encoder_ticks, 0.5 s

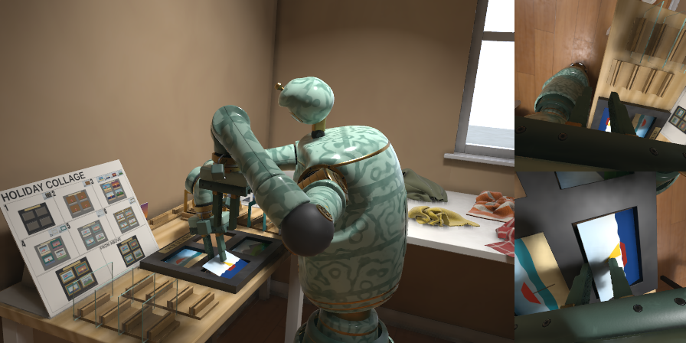R joints 96 -6 -86 88 -121 108 -15, 386 123 42, -25 8 -97, -92 28 26, 26. L joints 157 88 -102 133 -128 157 57, 325 371 236, 1 0 -100, 96 -29 0, 26. Torso joints 183. Base. Camera 151 1371 605, 11 -96 -24, -99 -12 6
3141,1983,1065,3046,676,3276,1881,26,3830,3054,890,3566,587,3832,2701,26,183,0,0,2048

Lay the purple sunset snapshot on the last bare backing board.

3157,1985,1054,3043,665,3274,1878,26,3830,3054,890,3566,587,3832,2701,26,183,0,0,2048
